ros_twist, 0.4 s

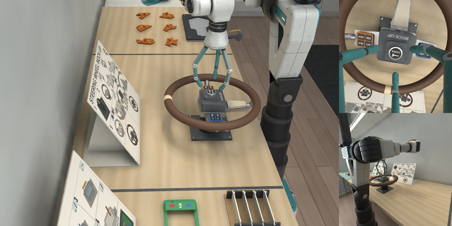R 297 79 202, 0 0 -100, 37 93 0, 71, tips 0 -45 200, 35 20 200, -35 20 200. Base. Camera 568 1323 957, -8 -81 -58, -100 8 2

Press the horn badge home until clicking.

twist: {linear: {x: -0.024, y: -0.002, z: 0.178}, angular: {x: 0.00, y: 0.00, z: 0.00}}
gripper: {position: 0.070}
thumb: {thumb_x: 0.000, thumb_y: 0.004, thumb_z: 0.000}
index: {index_x: 0.000, index_y: 0.000, index_z: 0.000}
middle: {middle_x: 0.000, middle_y: 0.000, middle_z: 0.000}
cmd_vel: {linear: {x: 0.001, y: -0.001}, angular: {z: 0.000}}
